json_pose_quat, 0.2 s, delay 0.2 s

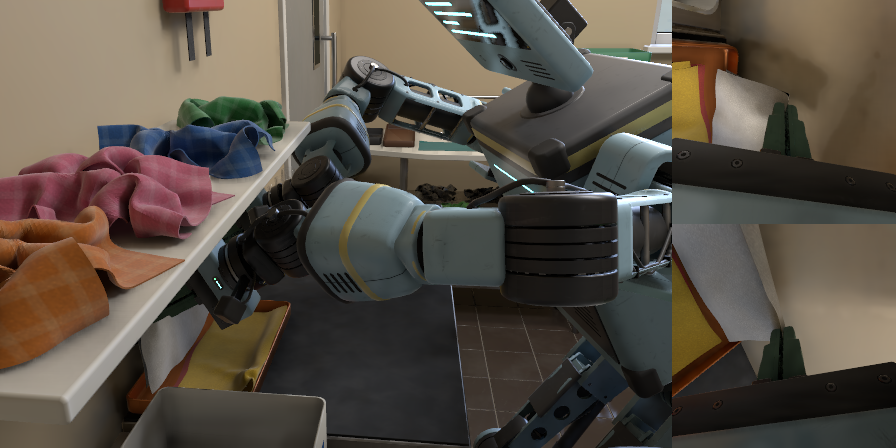R 661 0 133, 84 -21 -50, 48 -12 87, 2. L 713 209 132, 84 -21 -50, 49 -12 87, 2. Base. Camera 561 925 498, -10 -93 -34, -99 11 -1
{"right": {"position": [0.661, 0.000, 0.133], "rotation": [0.394, 0.683, 0.531, 0.309], "gripper": 0.002}, "left": {"position": [0.713, 0.209, 0.132], "rotation": [0.393, 0.681, 0.535, 0.308], "gripper": 0.002}, "base": [0.000, 0.000, 0.000]}

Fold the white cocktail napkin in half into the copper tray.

{"right": {"position": [0.661, 0.000, 0.134], "gripper": 0.000}, "left": {"gripper": 0.000}}
